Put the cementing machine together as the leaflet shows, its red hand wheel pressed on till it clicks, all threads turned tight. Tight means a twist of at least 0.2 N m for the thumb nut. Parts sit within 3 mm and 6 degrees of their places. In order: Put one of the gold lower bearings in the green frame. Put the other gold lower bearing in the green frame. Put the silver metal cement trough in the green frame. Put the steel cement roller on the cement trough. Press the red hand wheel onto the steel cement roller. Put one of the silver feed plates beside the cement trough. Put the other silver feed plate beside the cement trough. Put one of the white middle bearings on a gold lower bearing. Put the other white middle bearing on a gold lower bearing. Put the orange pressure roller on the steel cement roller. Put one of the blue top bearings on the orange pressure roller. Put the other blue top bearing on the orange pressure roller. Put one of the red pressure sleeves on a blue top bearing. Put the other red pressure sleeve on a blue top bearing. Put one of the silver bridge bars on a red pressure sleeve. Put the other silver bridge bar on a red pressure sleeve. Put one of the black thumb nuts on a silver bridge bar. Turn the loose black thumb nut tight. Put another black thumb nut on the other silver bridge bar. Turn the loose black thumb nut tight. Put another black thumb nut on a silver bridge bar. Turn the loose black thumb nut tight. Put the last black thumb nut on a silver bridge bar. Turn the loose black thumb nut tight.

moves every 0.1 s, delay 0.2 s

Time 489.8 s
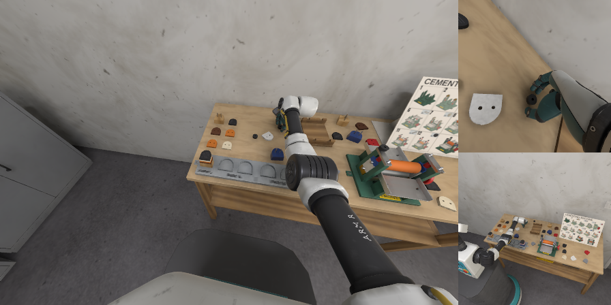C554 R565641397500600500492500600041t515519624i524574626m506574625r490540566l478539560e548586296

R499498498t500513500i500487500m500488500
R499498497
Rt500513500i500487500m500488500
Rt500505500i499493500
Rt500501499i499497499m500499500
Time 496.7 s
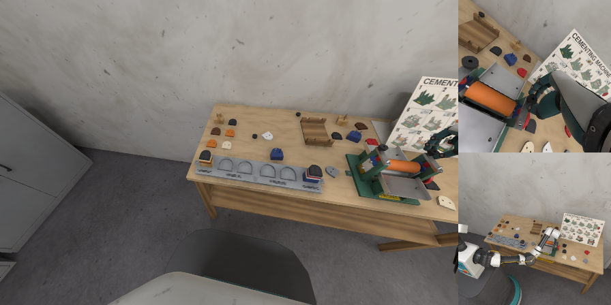C554 R670605327500600500519500598017t515529624i524562626m505560625r490543556l478542551e614583248

hold
R498499499500514500500
R498499499500529500500
R498499499500543500500
R499499499500550500500
R499499499500556500500
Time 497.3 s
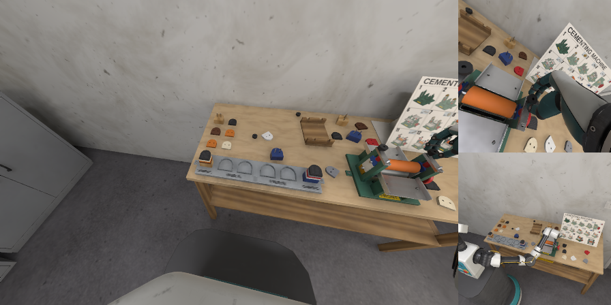C553 R670605326500600500541500591017t514529624i524562626m506561625r490543556l478542551e613587247

R499499499500560500500
R499499499500564500500
R498499499499566500500
R497498499499551499500
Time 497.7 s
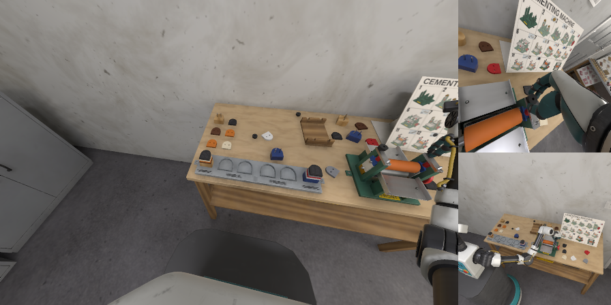C553 R670605326500600501592500540017t514529624i524561626m506560625r490543556l478542551e603593261

R497498499499528499500t504516496m500497499
hold
hold
hold
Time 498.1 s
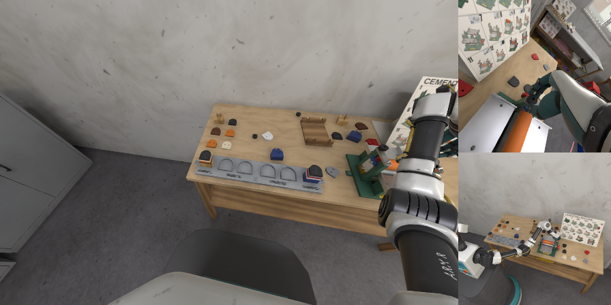C554 R670605326500600501599500484017t513529624i524561626m506561625r490543556l478542551e596588272

Rt503511498i498493498
Rt501503499i500498499m500499499
Rt500498500i500501500m500501500
Rt500496500i500503500m500503500
Rt500495500i499506500m500506500
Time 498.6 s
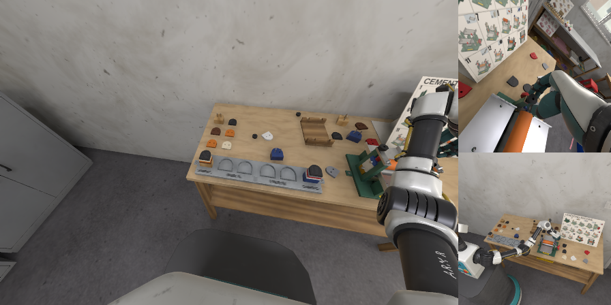C554 R670605326500600501599500484018t514529624i525562626m506562625r490543556l478542551e596588273

Rt501491500i500512499m500511500r500499502l500499501
R499498499t501495500i500509499m500509500r500498506l501498505
Ri500504499m501505500r500498505l500498504
Rr500498504l501499506
